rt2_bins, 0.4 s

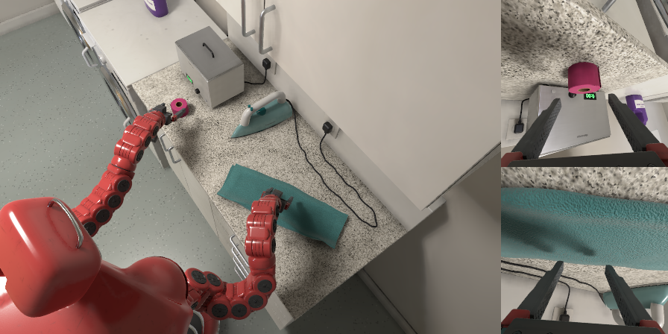R 575 -433 54, 62 -18 -76, 29 96 0, 70. L 866 59 85, 82 -9 -56, 11 99 0, 80. Camera 14 -415 1290, 47 8 -88, 18 -98 0

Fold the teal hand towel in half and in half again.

0 127 129 119 128 128 128 32 128 128 128 128 128 128 2
